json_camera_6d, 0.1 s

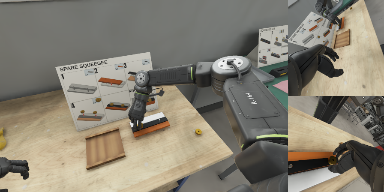R -17 125 589, -1 73 68, -34 64 -69, 34, tips 12 16 104, 20 62 105, 5 62 105, -9 34 55, -18 33 50. L -353 235 351, 0 73 68, -57 56 -60, 34, tips 12 -16 104, 20 -62 105, 5 -62 105, -8 -34 56, -18 -33 50. Base. Head -20 43. Camera 1422, 0 -73 -68
{"right": {"position": [-0.017, 0.125, 0.589], "rotation": [0.941, 0.237, -0.242, -0.338, 0.641, -0.689], "gripper": 0.034, "thumb": [0.012, 0.016, 0.104], "index": [0.020, 0.062, 0.105], "middle": [0.005, 0.062, 0.105], "ring": [-0.009, 0.034, 0.055], "little": [-0.018, 0.033, 0.050]}, "left": {"position": [-0.353, 0.235, 0.351], "rotation": [0.820, 0.392, -0.416, -0.572, 0.559, -0.600], "gripper": 0.034, "thumb": [0.012, -0.016, 0.104], "index": [0.020, -0.062, 0.105], "middle": [0.005, -0.062, 0.105], "ring": [-0.008, -0.034, 0.056], "little": [-0.018, -0.033, 0.050]}, "base": [0.000, 0.000, 0.000], "head": [-0.352, 0.750]}

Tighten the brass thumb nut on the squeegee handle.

{"right": {"position": [-0.018, 0.132, 0.595], "rotation": [0.981, -0.131, 0.144, 0.195, 0.670, -0.716], "gripper": 0.034, "thumb": [0.013, 0.015, 0.104], "index": [0.020, 0.062, 0.105], "middle": [0.005, 0.062, 0.105], "ring": [-0.009, 0.034, 0.055], "little": [-0.017, 0.033, 0.050]}, "left": {"position": [-0.353, 0.235, 0.351], "rotation": [0.820, 0.393, -0.416, -0.572, 0.560, -0.599], "gripper": 0.034, "thumb": [0.013, -0.016, 0.104], "index": [0.020, -0.062, 0.105], "middle": [0.005, -0.062, 0.105], "ring": [-0.008, -0.034, 0.055], "little": [-0.018, -0.033, 0.049]}, "base": [0.000, 0.000, 0.000], "head": [-0.351, 0.750]}
